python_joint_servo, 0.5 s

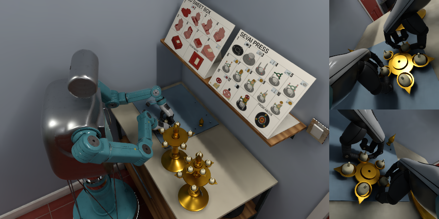R joints 54 -7 -87 73 10 -81 98, 453 115 13, 2 13 -99, 98 -18 -1, 15, tips 16 26 106, 17 66 107, 6 44 63. L joints 25 17 -8 85 48 -76 -38, 499 199 14, -9 -9 -99, -69 72 0, 15, tips 17 -26 107, 19 -66 107, 6 -45 63. Torso joints 327. Base. Camera 216 -976 1347, 16 69 -71, 97 -23 -1
right.servo_j([0.941, -0.121, -1.520, 1.278, 0.173, -1.416, 1.717])
right.gripper.move(0.015)
right.move_thumb(0.016, 0.026, 0.106)
right.move_index(0.017, 0.066, 0.107)
right.move_middle(0.006, 0.044, 0.063)
left.servo_j([0.431, 0.297, -0.148, 1.481, 0.829, -1.328, -0.662])
left.gripper.move(0.015)
left.move_thumb(0.017, -0.026, 0.107)
left.move_index(0.019, -0.066, 0.107)
left.move_middle(0.006, -0.045, 0.063)
torso.move(0.327)
base.move(0.000, 0.000, 0.000)

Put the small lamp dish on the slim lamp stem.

right.servo_j([1.037, -0.045, -1.517, 1.649, 0.267, -1.711, 1.775])
right.gripper.move(0.000)
right.move_thumb(0.018, 0.037, 0.101)
right.move_index(0.019, 0.055, 0.102)
right.move_middle(0.006, 0.045, 0.063)
left.servo_j([0.375, 0.334, -0.132, 1.850, 0.828, -1.536, -0.430])
left.gripper.move(0.000)
left.move_thumb(0.018, -0.039, 0.101)
left.move_index(0.020, -0.052, 0.101)
